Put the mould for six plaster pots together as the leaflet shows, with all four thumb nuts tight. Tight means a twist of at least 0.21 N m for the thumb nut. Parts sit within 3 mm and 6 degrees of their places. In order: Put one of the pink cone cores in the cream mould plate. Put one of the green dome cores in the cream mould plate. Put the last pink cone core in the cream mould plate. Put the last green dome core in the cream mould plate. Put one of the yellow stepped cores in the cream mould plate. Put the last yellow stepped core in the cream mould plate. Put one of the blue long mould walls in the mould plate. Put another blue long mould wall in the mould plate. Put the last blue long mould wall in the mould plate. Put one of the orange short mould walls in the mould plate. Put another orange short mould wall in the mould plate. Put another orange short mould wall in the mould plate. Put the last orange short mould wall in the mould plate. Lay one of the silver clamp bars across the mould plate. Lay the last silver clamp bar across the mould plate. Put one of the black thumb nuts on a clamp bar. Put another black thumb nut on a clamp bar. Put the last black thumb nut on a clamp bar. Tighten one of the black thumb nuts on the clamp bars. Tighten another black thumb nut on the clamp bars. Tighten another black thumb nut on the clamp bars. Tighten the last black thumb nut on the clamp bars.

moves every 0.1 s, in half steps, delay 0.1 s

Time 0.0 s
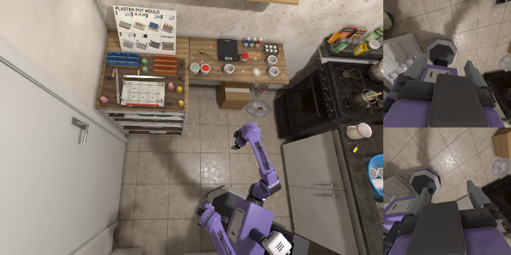C573 R593753304500600500540500592094e631738241 L540758208500600500540500592094e575745144

hold
R500498500 L500498500
R500492500e500492500 L500492500e500492500
R500484500e500484500 L500484500e500484500
R500472500e500472500 L500472500e500470500
R500462500e500460500 L500462500e500460500
R500450500e500450500 L500450500e500450500
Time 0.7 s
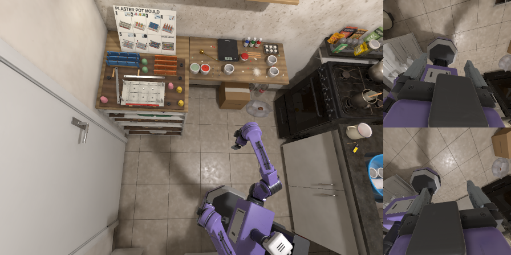C573 R593751304500600500540500592094e631736241 L540756208500600500540500592094e575743144

R500440500e499444502 L500440500e499444502
R500430500e499440504 L500432500e495444506
R501424498e498440509 L500426500e493446510
R498428499e501440506 L500428500e495444506
R498432499e501440506 L500430500e496442505
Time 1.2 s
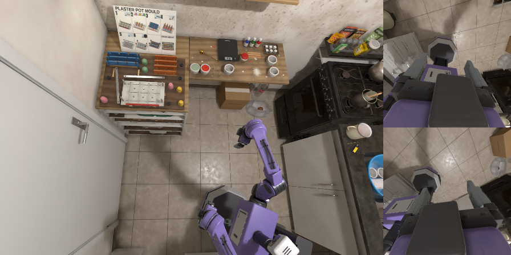C573 R593739304500600500540500592094e631726242 L540744208500600500540500592094e575734144

R500436500e500438503 L500434500e499440502
R500436500e500438500 L500436500e499438502
R500436500e500438500 L500436500e500438500
R500438500e500438497 L500440500e501436498
R500438500e500438500 L500438500e500438500
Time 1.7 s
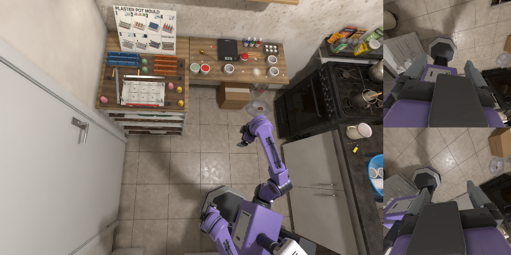C573 R593727304500600500540500592094e631715242 L540732208500600500540500592094e574723145

R500440500e501438498 L500440500e501438498
R500438500e500438500 L498436499e500438500
R501438498e501438498 L500438500e501436498
R501436498e500438500 L500436500e500438500
R501438498e500438500 L500438500e500438500
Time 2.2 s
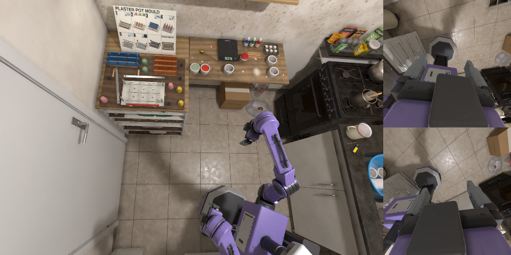C573 R593715304500600500540500592094e631703242 L540720208500600500540500592094e574711145

R500440500e500438500 L500440500e501438498
R500438500e500438500 L500438500e500438500
R500436500e499438502 L500436500e500438500
R500438500e500438500 L501438498e501436498
R500438500e500440500 L501438498e500438500
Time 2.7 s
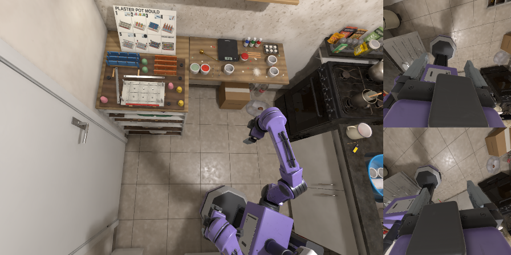C573 R593704304500600500540500592094e631692242 L540709208500600500540500592094e574699145

R500442500e500440500 L500442500e501438498
R500440500e500440500 L498440499e500440500
R500440500e500440500 L500440500e500440500
R500438500e500440500 L500438500e499440502
R500438500e500438500 L500438500e500438500
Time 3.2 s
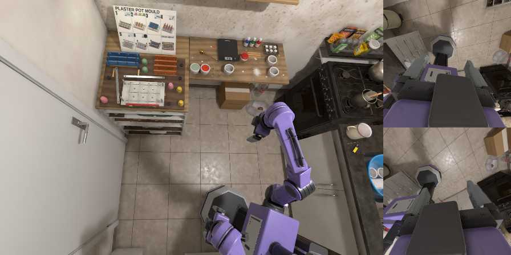C573 R593693304500600500540500592094e631681242 L540698208500600500540500592094e574688145

R500436500e500438500 L500438500e500438500
R500436500e500438500 L500438500e500438500
R500438500e500438500 L500438500e500438500
R500438500e501438498 L500438500e500438500
R501442498e501436496 L500440500e502436497
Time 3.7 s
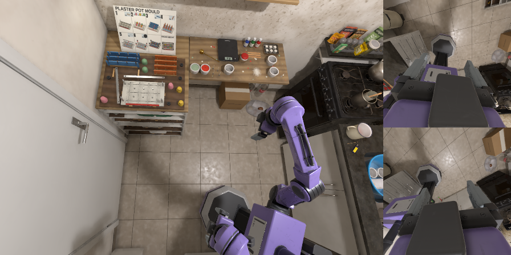C573 R593681305500600500540500592094e631669242 L540686208500600500540500592094e574677145

R500446497e502436491 L500446500e506432492
R500456497e500442490 L501454498e507436490
R500466500e500454493 L500466497e506450492
R500478500e501472496 L500478497e504468495
L500488500
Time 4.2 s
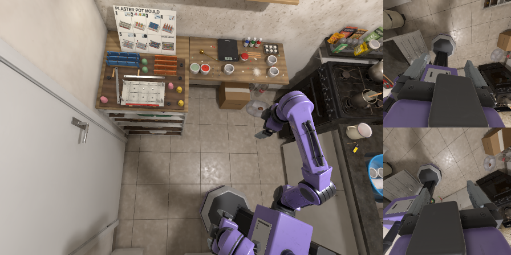C573 R593672304500600500540500592094e631658241 L540677208500600500540500592094e575665144

hold
hold
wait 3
R498500499
R496506499498498499500
R488514499498496499500
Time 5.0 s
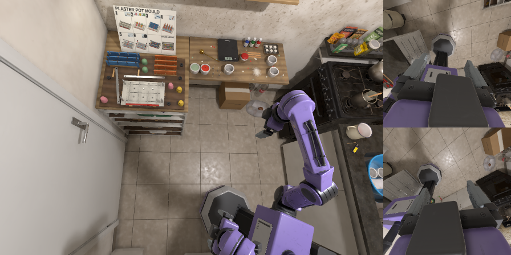C573 R593671304500600500540500592094e631656241 L540676208500600500540500592094e575663144

R481524498498494496500e496502505
R472534497496492495500e494502508
R465546496496488492500e493504512 L498500499
R456558495494484491500e490504513
R449570491493480490500e489506514
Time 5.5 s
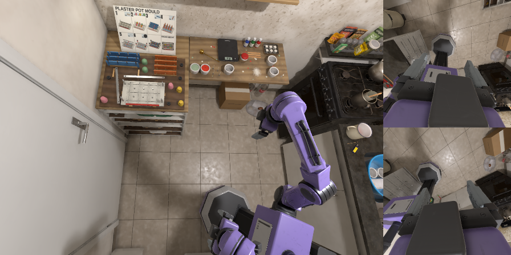C573 R590676304503600498537501593094e630657242 L540676208500600500540500592094e575663144

R441580488494476488500e487506518
R436590485495472486500e486508519
R431600478496466485500e486508519
R426608472499460484500e484510521
R419616464501454486500e485510524
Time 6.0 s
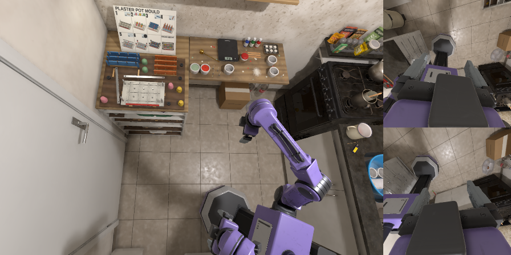C573 R579691302512599496522502598094e628658245 L540676208500600500540500592094e575663144

R414622455504446488500e484512525
R409630441503440492500e486514529
R407638427502436497500e487518538
R404646408496438502500e488524549
R407654385487446510500e492534567
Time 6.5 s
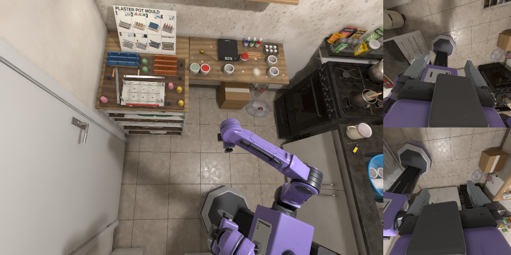C573 R563714294520598502488500599094e624660250 L540676208500600500540500592094e575663144

R413656357473460520500e498546589
R425648328457480527500e507564610
R442624308442502531500e519580624
R459586301429522531500e533596633
R476544306420538527500e547610631
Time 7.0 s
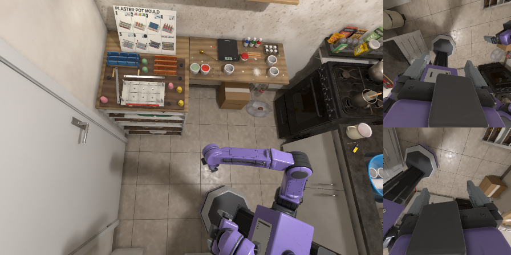C573 R547743268511599490464513592094e623669265 L540676208500600500540500592094e575663144

R486502319412550524500e559622625
R493466337405556523500e572632614
R493436357398560526500e586640602
R490418384394562530500e593642585
R483410417398560536500e596634565
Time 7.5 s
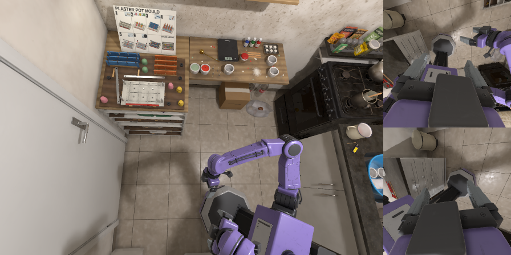C573 R544746234485580441483556581094e633690287 L540676208500600500540500592094e575663144

R473410452407560543500
R461414488421562548500
R449416521437566550500
R437420553451572551500
R432424584468578549500
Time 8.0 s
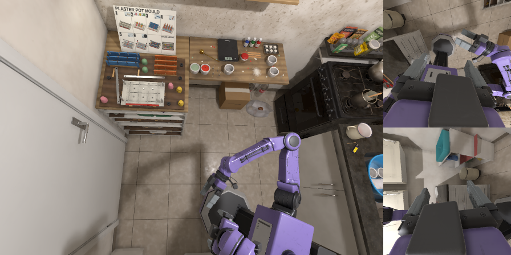C573 R538730224443529423486589544094e648711296 L540676208500600500540500592094e575663144

R428432611483584542500
R430442633499588532500e517510500
R438458646513590520500e506500499
R448480651523590502500e497496500
R464508648530586483500e492494501
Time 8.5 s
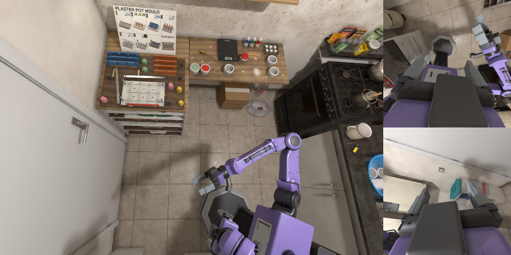C573 R525716242408500460482589542094e653716297 L540676208500600500540500592094e575663144

R482530640535578467500e487490500
R502548624536566452500e486488499
R522566604536556439500e487488500
R540578583533544430500e486486499
R554586561529532422500e483488500
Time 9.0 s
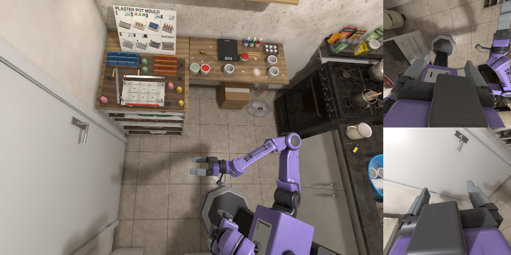C573 R521720267402520509521577561094e651715297 L540676208500600500540500592094e575663144

R570588540525518416500e484488498
R580588520521508413500e483490500
R590582500515496411500e486486499
R596576485509488412500e483490500
R602566472504480415500
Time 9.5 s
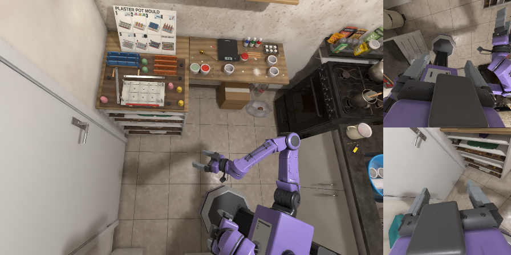C573 R533735276425560529561544566094e649713297 L540676208500600500540500592094e575663144

R603556460497476420500
R603544453494472425500e488490499
R599534449490468430500e486492499
R595524447488468436500e487496500
R589516449485468441500
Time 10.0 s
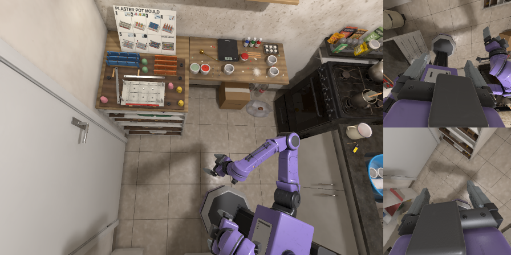C573 R552745270459589521564511576094e647711296 L540676208500600500540500592094e575663144

R583508450484470448500
R575502454484470455500
R567498458485474461500
R555496464484476468500e493498500
R546496469486482472500
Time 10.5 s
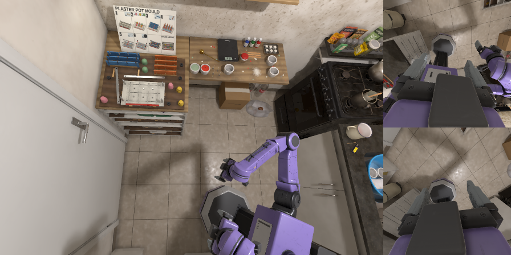C573 R567747261486599508549500587094e646710296 L540676208500600500540500592094e575663144

R535496477488486479500
R525496484492490487500
R514498491496494492500
hold
hold
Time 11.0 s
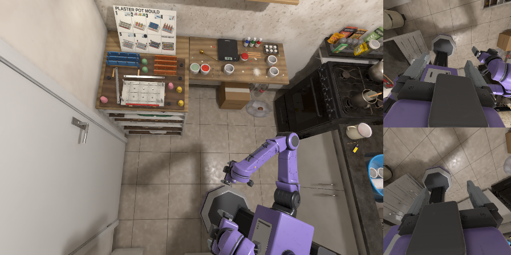C573 R573746257499600501541500591094e645710296 L540676208500600500540500592094e575663144

hold
hold
L498502499
L490510493498498496500
L479522484496496492500e476502485
L463542469494496485500e458504473
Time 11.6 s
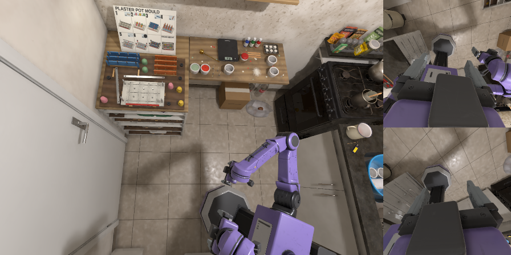C573 R574746257500600500540500592094e645710296 L540677207500600500540500592094e575663143

L450562457491494478500e440506460
L438584443488494473500e424512448
L433604429483494470500e408520436
L434622418481498468500e393530422
L441638408481500468500e387544407
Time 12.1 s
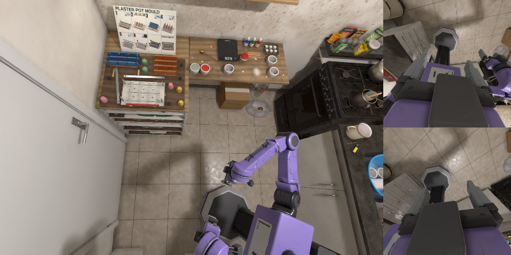C573 R574746257500600500540500592094e645710296 L531688200513599494537501593094e565664136

L450650400484504471500e382560394
L460656394486508475500e385576383
L472658391492512481500e391592372
L483654390497512488500e404604365
L492648391504512495500e422616358
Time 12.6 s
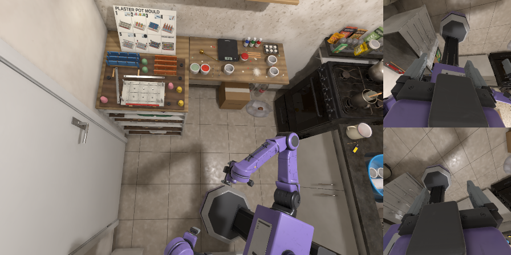C573 R574746257500600500540500592094e645710296 L522715182531594483539503592094e543675117

L498638393509510504500e444622355
L501626396513508512500e466624356
L505612401516504519500e487620358
L504598408518500526500e507612365
L505584416518496529500e523600377
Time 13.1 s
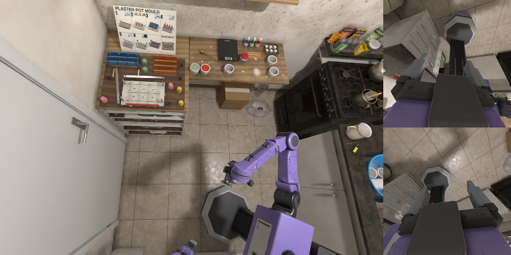C573 R574746257500600500540500592094e645710296 L521741162528595486545500589094e532697090

L505572424517494530500e536590387
L505558431514494531500e542576404
L503546440511492528500e545560417
L503534450508494526500e542548434
L503524462506494519500
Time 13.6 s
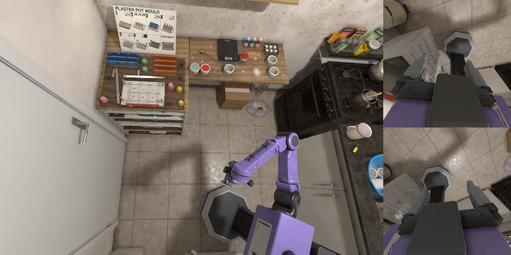C573 R574746256500600500540500592094e645710296 L522755148510599497543498590094e538714069

L502516474504496515500
hold
L500504493
hold
hold
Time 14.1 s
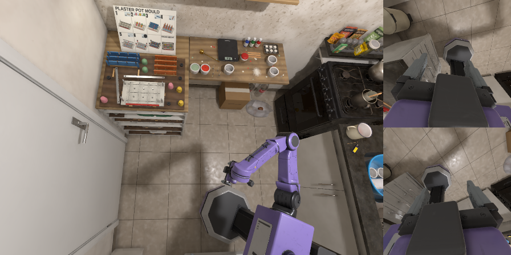C573 R574746256500600500540500592094e645710296 L522758142500600500540500591094e543718063

hold
B501500499
B506500496
B515500491
B526500485
B537499480
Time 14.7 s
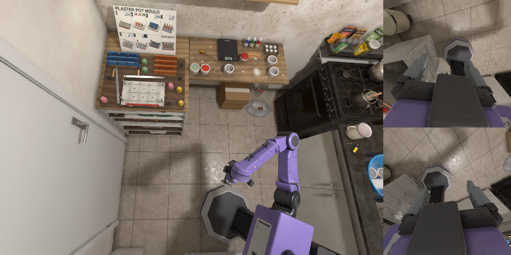C573 R573746258500600501541500591094e644710297 L520758144499600500541500591094e540718064

B546499474
B554499470
L498500503 B560498466
B566498462
R500500503 B570497460
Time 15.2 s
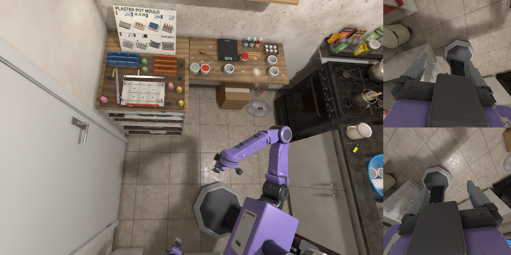C573 R561746274500600500549500587094e636710306 L498758165500600500549500587094e510718084

B573497460
B575497458
L502500501 B575497460
B573497460
B569497461
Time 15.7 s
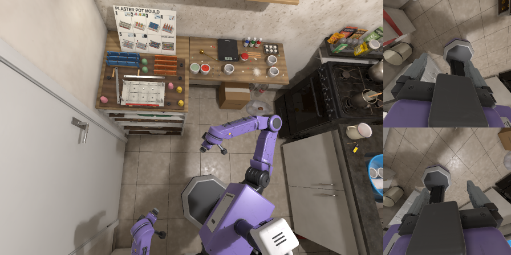C573 R545746301500600500561500579094e624710322 L467758202500600500561500579094e468718120

B565498464
B559498468
B551498472
B542499476
R502498497 B533499483
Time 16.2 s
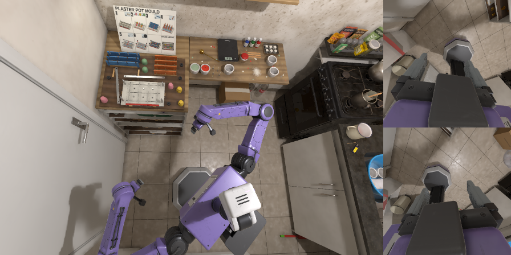C573 R535746326500600500571500571094e617710336 L445759238500600500571500571094e436718156

B524499488
R501498496 L502498494 B513500492
B508500495
B513499487
B527499473
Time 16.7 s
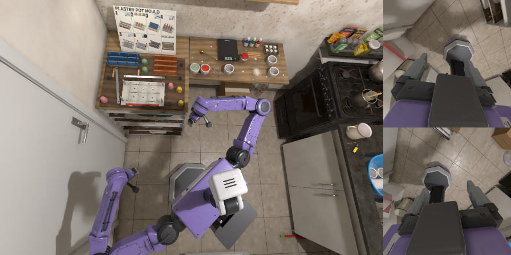C573 R532746334500600500573500568094e613710342 L439759250500600500573500568094e426718168

L497502508 B541498460
R495506514 B553497452
L496504512 B561497444
B566496441
R504500498 B566496440
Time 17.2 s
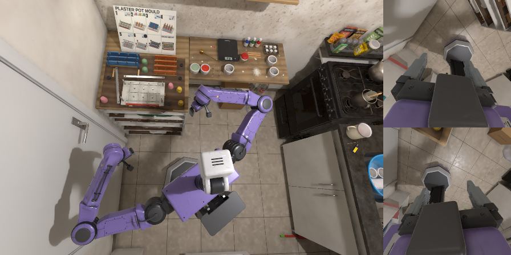C573 R535746352500600500582500557094e617710348 L431759282500600500583500556094e407718203

B561497442
B553497452
B542498461
B529499473
B514499488
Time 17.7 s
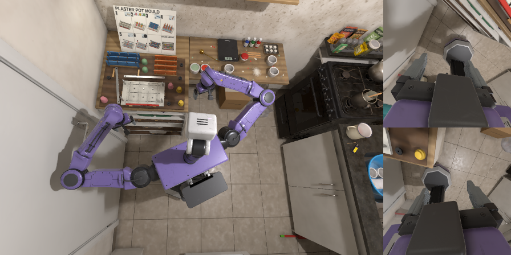C573 R542746376500600500592500540094e622710356 L427759328500600499592500540094e388718254

R499496492 L500498490 B507499490
B509499478
R501498498 L500498497 B517499460
L501502508 B525498446
B532498437
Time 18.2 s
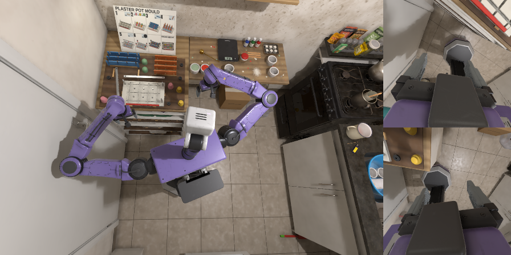C573 R548745379500600501594499533094e626710355 L429758338500600501594500533094e385718270

L502502507 B536497431
L502500501 B537497429
R501498496 B536497429
B533498435
B529498442
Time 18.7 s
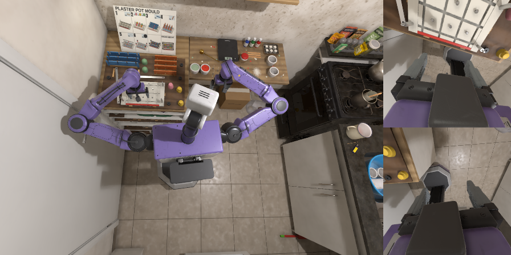C573 R570746387500600500600500509094e640710344 L446758377500600500600500509094e386718321

B523499454
L498498496 B515499469
R497498498 B507499486
L495498494
hold
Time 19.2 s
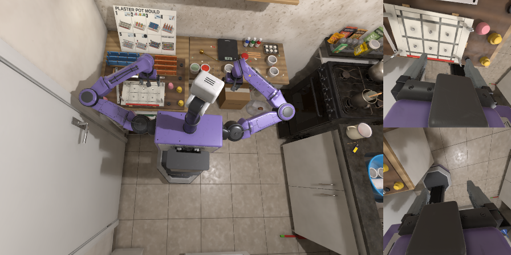C573 R584746390500600500600500495094e646710336 L459759398500600500600500495094e392718349

hold
hold
hold
R500500500
hold
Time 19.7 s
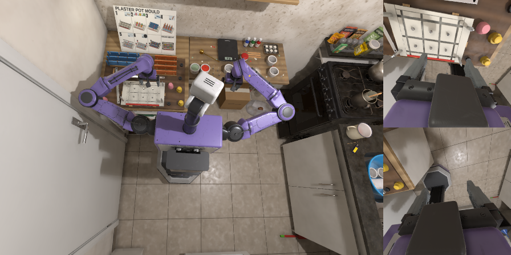C573 R584746389500600500600500495094e646710337 L459758397500600500600500495094e391718349

hold
hold
hold
L519508512500518500462 B500500500
L540516523500536500500
L571530541500564500500
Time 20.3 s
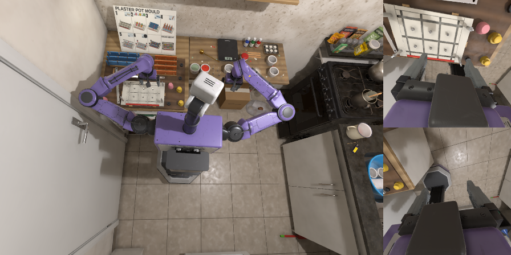C573 R584746389500600500600500495094e646710336 L459759397500600500600500494092e392718349

L597540558500586500500e562516600
L614548568500602500500
L621556572501608498500
L619578568501606498500
L609598562501596498500e593574583
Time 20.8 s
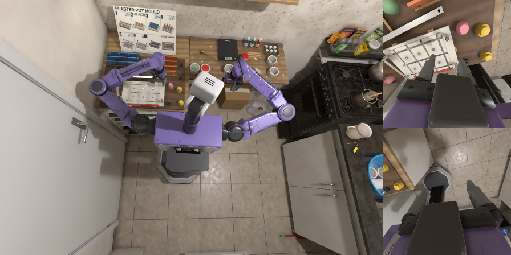C573 R584746389500600500600500495094e647709336 L475765407499600499584500446056e403720367

L582608544501572498500
L553604530501548498500
L526574515
L511544506
hold
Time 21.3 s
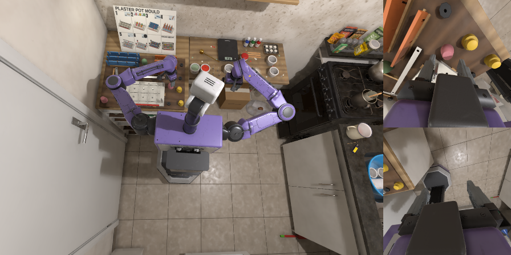C573 R584746389500600500600500495094e646709336 L490783416499600499551499414056e416732378

hold
hold
hold
L498526499
L497550498e499532494
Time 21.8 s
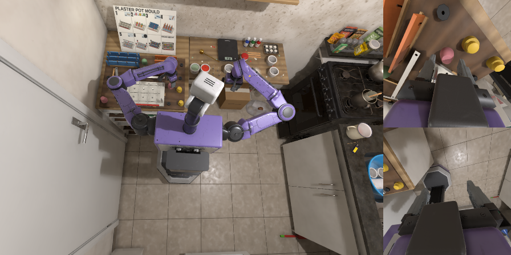C573 R584746389500600500600500495094e646709336 L491785416500600500550500413056e416733378

L497568498
L497566500
L499548502
hold
L500512500
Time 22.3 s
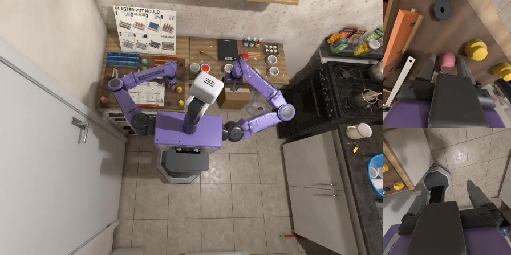C573 R584746389500600500600500495094e646710336 L490795416500600500550500413056e416739377

hold
hold
L498500499503500500460
L498500499501500498460
L500500500500500500460
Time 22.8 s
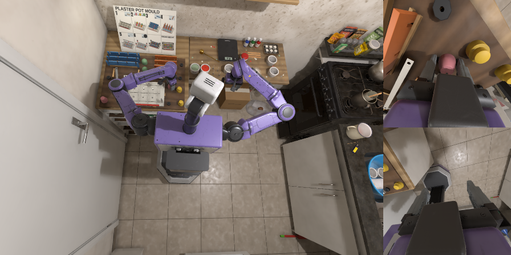C573 R584746389500600500600500495094e646710336 L490797416500600500550500413042e416740377

L500500500500500500490
L500500500500500500490
L500500500500500500490
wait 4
L500478500
L500450500
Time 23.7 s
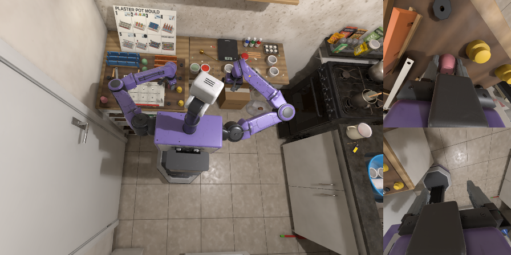C573 R584746389500600500600500495094e646710336 L490797416500600500550500413041e416739376

L498408499e498458506
L494376498e490440503
L470364493e479436492
L441372488
L402414481
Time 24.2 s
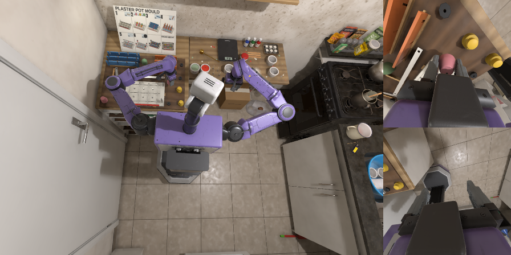C573 R584746389500600500600500495094e646710336 L488779415500600501550500413041e415732377

L372460474
L352502471e403504396
L344526470e407512387
L343542469e416514379
L347550470e427510377
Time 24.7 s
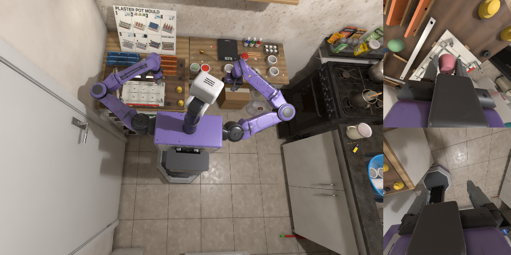C573 R584746389500600500600500495094e647709336 L465773411501600501550500413041e400727363

L363562472
L388572476
L426570485
L459560491
L484538498
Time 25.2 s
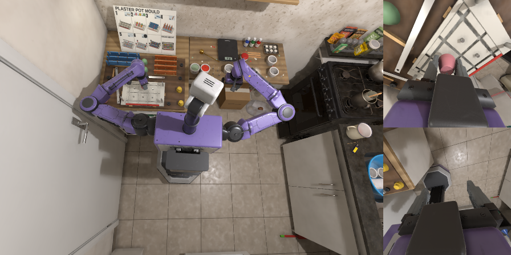C573 R584746389500600500600500495094e646710336 L443785407501600500550500413041e389729343

L496520499
L498508499
hold
hold
hold
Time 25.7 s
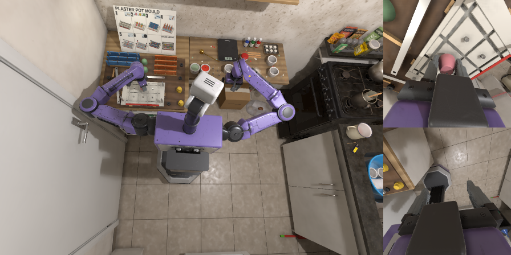C573 R584746389500600500600500495094e646710336 L442789406500600500550500413041e388730342

hold
L503500500
L503508500
L503518500
L500526500
L500528500
L500522500
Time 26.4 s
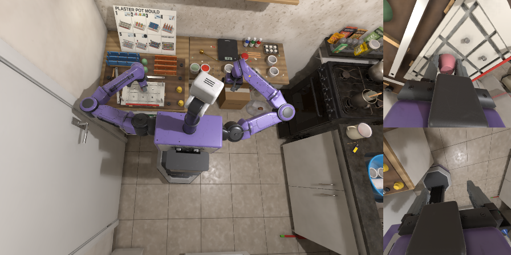C573 R584746389500600500600500495094e646710336 L442791406500600500550500413041e388730342

hold
hold
hold
hold
L500502500500500500514
L500502500500500500509
